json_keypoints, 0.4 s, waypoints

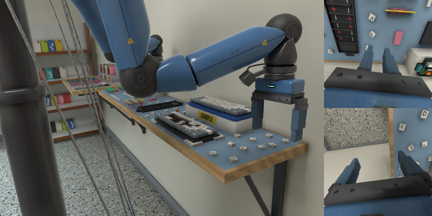R 417 -362 106, 0 -1 -100, -4 100 -1, 94. L 509 469 109, 0 0 -100, 13 99 0, 27. Base. Camera -61 -722 319, 43 87 -26, 89 -45 -6
{"right": {"points": [417.5, -361.1, 226.3, 419.5, -418.7, 106.7, 414.8, -304.8, 106.0]}, "left": {"points": [509.5, 468.9, 229.4, 512.5, 492.2, 109.4, 506.3, 445.9, 109.3]}, "base": [0.0, 0.0, 0.000]}

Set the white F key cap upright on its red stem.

{"right": {"points": [423.3, -269.4, 193.2, 425.6, -295.2, 73.3, 420.5, -244.2, 73.2]}, "left": {"points": [475.3, 459.9, 187.8, 482.5, 482.2, 67.8, 468.1, 437.8, 67.8]}, "base": [-0.7, 0.3, 0.001]}
